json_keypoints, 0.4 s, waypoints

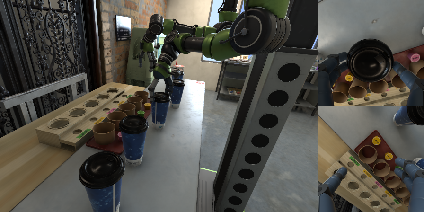R 466 -158 227, 0 0 -100, -81 59 0, 98, tips 0 -59 146, 12 57 147, -12 56 147. L 314 86 162, -1 0 -100, 44 90 0, 88, tips 0 52 144, 12 -54 146, -12 -53 146. Base. Camera 165 746 438, 20 -88 -43, -96 -26 7
{"right": {"points": [466.3, -158.0, 346.8, 514.1, -192.4, 226.7, 418.4, -123.2, 226.9], "thumb": [0.0, -58.6, 145.9], "index": [11.5, 56.7, 146.8], "middle": [-11.5, 56.4, 146.8]}, "left": {"points": [314.6, 85.6, 281.8, 337.9, 134.3, 161.8, 290.1, 37.4, 161.8], "thumb": [0.0, 51.6, 144.4], "index": [11.5, -53.8, 146.2], "middle": [-11.5, -53.3, 146.3]}, "base": [0.0, 0.0, 0.000]}

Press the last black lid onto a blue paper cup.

{"right": {"points": [466.2, -157.8, 346.3, 513.8, -192.0, 226.2, 418.5, -123.1, 226.4], "thumb": [0.0, -58.5, 145.9], "index": [11.5, 57.4, 146.8], "middle": [-11.5, 57.1, 146.9]}, "left": {"points": [314.5, 85.6, 279.8, 334.6, 127.6, 159.8, 293.4, 44.1, 159.8], "thumb": [0.0, 23.6, 142.4], "index": [11.5, -30.8, 146.2], "middle": [-11.5, -30.3, 146.3]}, "base": [-0.1, 0.0, 0.000]}
